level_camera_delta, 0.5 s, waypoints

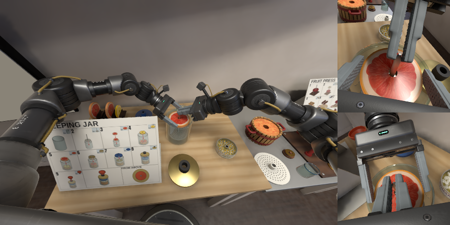R 55 383 387, -75 56 34, 41 1 91, 8. L 50 425 388, 80 48 -36, -41 0 -91, 97. Base. Head 5 45. Camera 578, 0 71 70, 100 0 0

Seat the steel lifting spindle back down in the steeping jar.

R500405500500500500492 L500488500500500500497 B500500500
